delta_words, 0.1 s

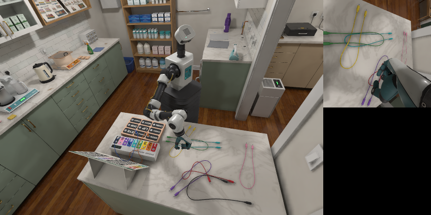R 39 867 530, -31 84 -44, 84 46 29, 5, tips 18 32 107, 18 62 108, 7 43 74, -10 40 66, -22 40 59. Base. Camera 1898, -6 68 73, 100 9 0

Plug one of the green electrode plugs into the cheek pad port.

R down 22 away 18 tipaway 5 ccw 9 close 1t500500499i500500500m500500500r500500501l500500500 B500500500
